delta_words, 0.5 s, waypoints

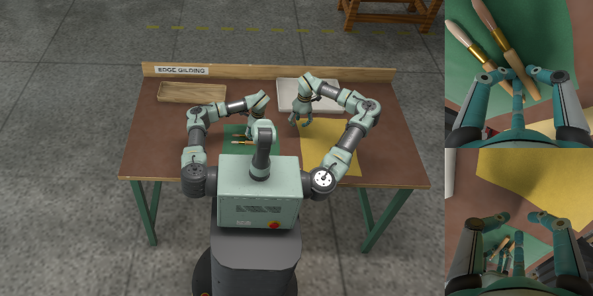R 366 1260 1218, 0 100 0, -4 0 -100, 36, tips 0 -26 147, 22 13 146, -22 13 146. L 168 1340 1196, 0 100 0, 8 0 100, 15, tips 0 22 147, 10 -8 144, -8 -8 144. Base. Camera 1360, 0 77 64, 100 -1 0

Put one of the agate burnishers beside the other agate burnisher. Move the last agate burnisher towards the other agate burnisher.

R right 0 open 7t500497500i503502500m497502500 L up 6 open 15t500506499i507496501m490495501 B500500500
